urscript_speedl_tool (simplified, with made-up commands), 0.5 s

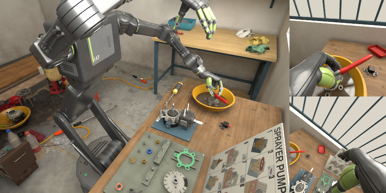R 151 191 608, 0 100 0, 87 0 -49, 96, tips 15 -12 123, 21 106 124, 4 106 125, -13 107 122, -28 104 102. L 358 583 785, 8 79 -61, -100 7 -3, 7, tips 15 -39 124, 23 -61 125, 6 -61 124, -11 -43 56, -22 -42 51. Base. Camera 1476, -1 60 80, 100 2 0

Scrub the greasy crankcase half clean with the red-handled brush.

right: speedl(in_tool([0.001, -0.001, 0.000, 0.00, 0.00, 0.00]), a=5)
right: rq_move(0)
right: set_thumb([0.000, 0.000, 0.000])
right: set_index([0.000, 0.000, 0.000])
right: set_middle([0.000, 0.000, 0.000])
right: set_ring([0.000, 0.000, 0.000])
right: set_little([0.000, 0.000, 0.000])
left: speedl(in_tool([-0.018, -0.013, 0.018, 0.00, -0.22, 0.02]), a=5)
left: rq_move(255)
left: set_thumb([0.000, 0.000, 0.000])
left: set_index([0.000, 0.000, 0.000])
left: set_middle([0.000, 0.000, 0.000])
left: set_ring([0.000, 0.000, 0.000])
left: set_little([0.000, 0.000, 0.000])
set_base([0.000, 0.000, 0.000])
